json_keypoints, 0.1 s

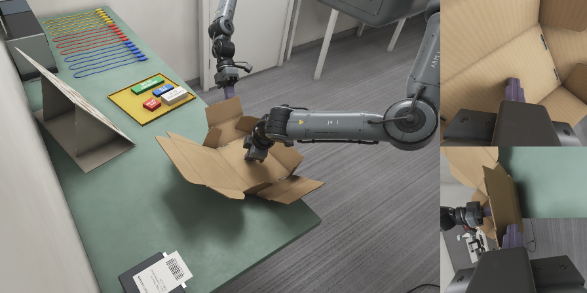R 330 -171 919, 30 73 -61, 0 -64 -77, 0. L 380 20 838, -1 -38 -92, -64 -71 30, 0. Base. Camera 891 580 1622, -41 -59 -70, -84 54 3
{"right": {"points": [294.8, -259.0, 992.8, 330.3, -164.5, 927.1, 330.4, -177.3, 911.8]}, "left": {"points": [380.8, 65.5, 948.6, 373.7, 12.5, 840.7, 386.5, 26.7, 834.8]}, "base": [0.0, 0.0, 0.000]}

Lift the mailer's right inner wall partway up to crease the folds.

{"right": {"points": [306.8, -219.5, 1019.1, 335.8, -128.8, 945.4, 336.0, -142.7, 931.0]}, "left": {"points": [379.8, 66.7, 940.9, 373.4, 14.1, 832.8, 386.4, 28.5, 826.9]}, "base": [0.2, 0.1, 0.000]}
